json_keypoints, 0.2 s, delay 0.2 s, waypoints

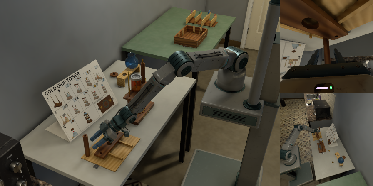R 603 573 78, 61 54 -58, -66 75 0, 50. Base. Camera -68 1550 1167, 33 -76 -56, -92 -39 -1
{"arm": {"points": [529.7, 508.1, 147.2, 626.1, 547.0, 77.8, 579.7, 599.1, 77.7]}, "base": [0.0, 0.0, 0.000]}

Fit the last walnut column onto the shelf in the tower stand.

{"arm": {"points": [553.0, 530.9, 125.7, 649.1, 569.6, 55.7, 602.8, 621.9, 55.9]}, "base": [-0.2, 0.0, 0.000]}
